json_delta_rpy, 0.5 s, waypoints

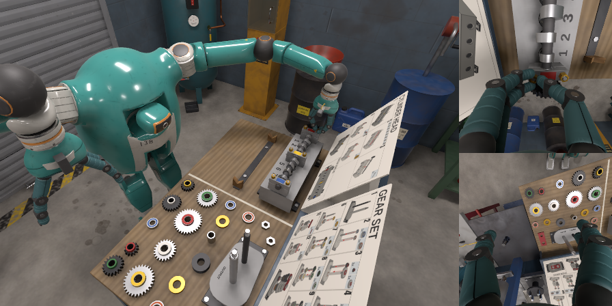R 417 -319 1205, 0 1 -100, 0 100 1, 126, tips 0 -75 146, 12 74 147, -12 74 147. L 538 494 978, -1 -1 -100, -99 -15 1, 1, tips 0 10 145, 12 -9 146, -12 -7 146. Base. Camera 845 -343 1629, -49 52 -70, 72 69 1

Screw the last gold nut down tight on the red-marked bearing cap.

{"right": {"position": {"x": 0.1, "y": 0.3, "z": 0.0}}, "left": {"position": {"x": 1.4, "y": -1.4, "z": 1.2}, "rotation": {"roll": 0.4, "pitch": 0.3, "yaw": 48.7}, "grip": 0.04, "thumb": {"thumb_x": 0.0, "thumb_y": 2.5, "thumb_z": 0.1}, "index": {"index_x": 0.0, "index_y": -2.9, "index_z": 0.0}, "middle": {"middle_x": 0.0, "middle_y": -2.4, "middle_z": 0.1}}, "base": {"forward": -0.1, "left": 0.0, "turn_left": 0.0}}
